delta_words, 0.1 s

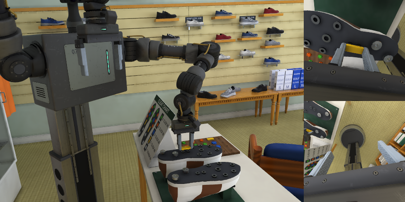R -146 87 660, 0 100 0, -65 0 -76, 110. L 123 477 909, 0 100 1, -98 1 -18, 41. Base. Camera 1442, -1 28 96, 100 5 0

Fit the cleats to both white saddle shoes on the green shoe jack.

R away 1 L down 2 away 1 tipaway 0 close 10 B500500500
